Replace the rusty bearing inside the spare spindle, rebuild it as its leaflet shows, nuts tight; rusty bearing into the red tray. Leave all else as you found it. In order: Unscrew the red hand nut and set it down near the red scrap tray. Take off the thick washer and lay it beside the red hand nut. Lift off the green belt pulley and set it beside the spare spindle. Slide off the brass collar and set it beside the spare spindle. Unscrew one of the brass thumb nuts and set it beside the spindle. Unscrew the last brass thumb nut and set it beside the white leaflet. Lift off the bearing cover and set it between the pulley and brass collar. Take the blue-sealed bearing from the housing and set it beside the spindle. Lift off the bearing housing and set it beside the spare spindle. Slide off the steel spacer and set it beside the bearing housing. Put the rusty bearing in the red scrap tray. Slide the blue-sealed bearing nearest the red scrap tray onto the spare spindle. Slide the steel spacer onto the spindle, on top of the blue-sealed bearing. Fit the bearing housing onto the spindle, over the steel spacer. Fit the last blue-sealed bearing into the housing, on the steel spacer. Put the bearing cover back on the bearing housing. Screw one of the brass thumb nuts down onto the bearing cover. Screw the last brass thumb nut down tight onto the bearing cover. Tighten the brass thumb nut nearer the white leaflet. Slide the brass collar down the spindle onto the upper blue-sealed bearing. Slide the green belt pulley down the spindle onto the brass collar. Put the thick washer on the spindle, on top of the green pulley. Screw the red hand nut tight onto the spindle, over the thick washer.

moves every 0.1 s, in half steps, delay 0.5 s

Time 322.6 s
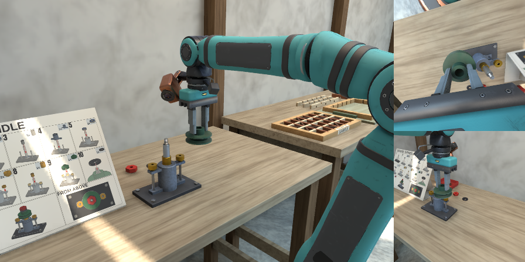C518 R498574477500600500425500434036

R473518495
hold
hold
hold
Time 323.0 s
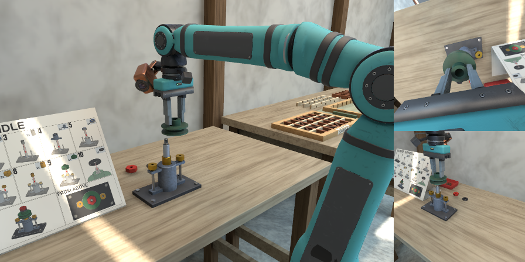C518 R481568475500600500425500434036

R500498497
hold
hold
hold
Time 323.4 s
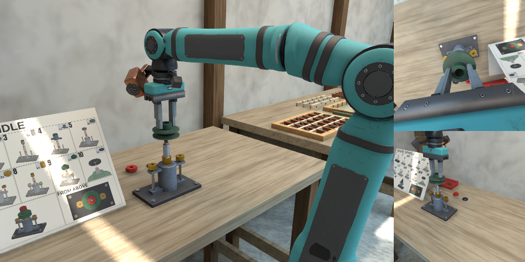C518 R476571475500600500425500434036

hold
R501506498
R501518498
R503530500
R503536500
R501538498
R501540498
R501546498
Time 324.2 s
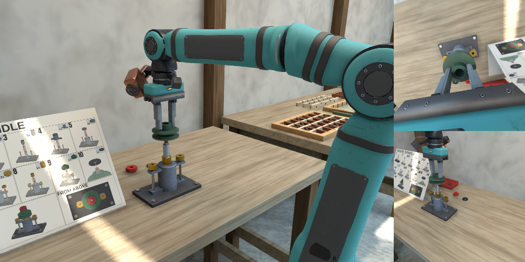C518 R476572475500600500425500434036

R501550498
R501546498
R501538498
R501522498
